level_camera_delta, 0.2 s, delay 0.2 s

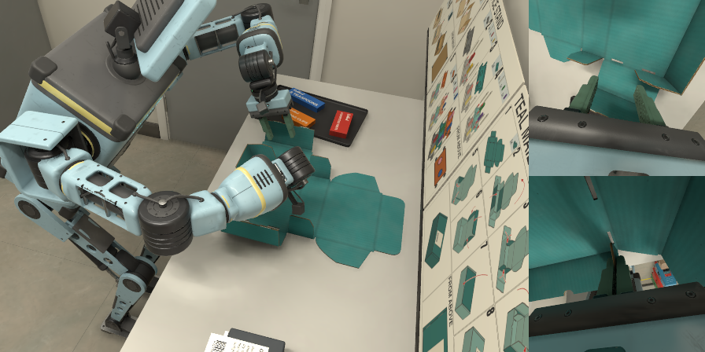R -15 838 785, -53 83 17, -29 1 -96, 2. L 79 766 999, 36 93 -11, -88 38 28, 56. Base. Camera 893, 3 68 73, 100 -4 0

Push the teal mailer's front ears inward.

R515532496493501477501 L501515499500500500500 B500500500
